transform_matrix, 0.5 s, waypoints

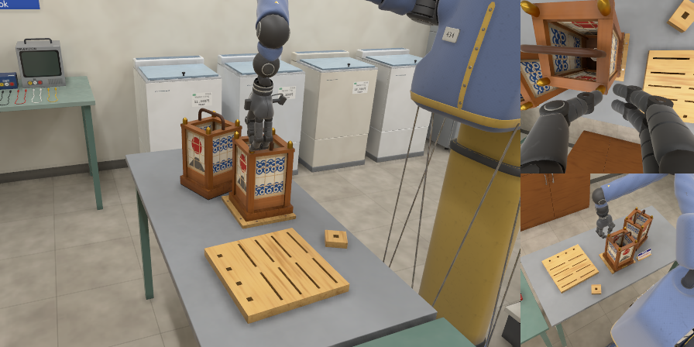R 734 -239 1105, -1 -22 -98, 7 97 -22, 15, tips 0 -19 176, 15 19 178, -15 18 178. Base. Camera 1361 959 1620, -43 -80 -42, -89 46 4
matrix: -0.997 0.070 -0.010 0.734 0.071 0.973 -0.221 -0.239 -0.005 -0.221 -0.975 1.105; gripper: 0.015; thumb: 0.000 -0.019 0.176; index: 0.015 0.019 0.178; middle: -0.015 0.018 0.178
base: 0.000 0.000 0.000

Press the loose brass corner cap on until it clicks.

matrix: -0.998 0.070 -0.011 0.733 0.070 0.973 -0.222 -0.240 -0.005 -0.222 -0.975 1.096; gripper: 0.016
base: 0.000 0.000 0.001
